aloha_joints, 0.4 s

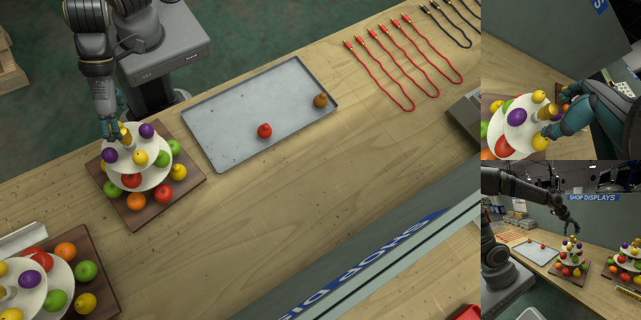R joints -11 -11 -34 116 -15 36 16, 430 -172 296, 2 1 -100, 86 -51 1, 61, tips 13 2 105, 18 76 105, 3 76 105. Torso joints 579. Base. Camera 833 -153 909, -30 24 -92, 51 86 6
[-0.192, -0.192, -0.586, 2.033, -0.270, 0.630, 0.283, 0.76, 0.013, 0.002, 0.105, 0.018, 0.076, 0.105, 0.003, 0.076, 0.105, 0.579, 0.000, 0.000, 0.000]

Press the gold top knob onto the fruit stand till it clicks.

[-0.077, -0.615, -0.359, 2.251, -0.450, 0.865, 0.438, 0.76, 0.013, 0.002, 0.104, 0.017, 0.077, 0.105, 0.003, 0.077, 0.105, 0.579, 0.000, 0.000, 0.000]
